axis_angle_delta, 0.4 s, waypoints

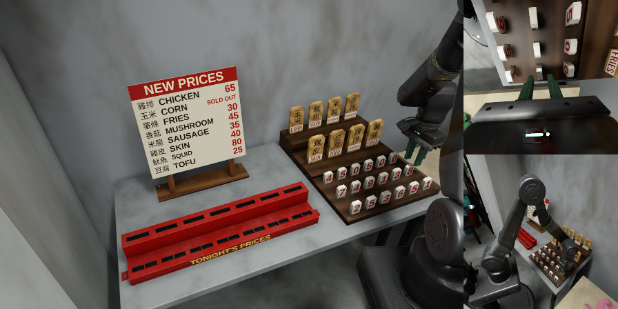R 481 -130 53, 0 0 -100, 93 36 0, 28. Base. Camera -294 399 685, 79 5 -61, 3 -100 -5

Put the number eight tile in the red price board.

position: -0.4 0.3 -3.8
base: 0.0 0.0 0.0
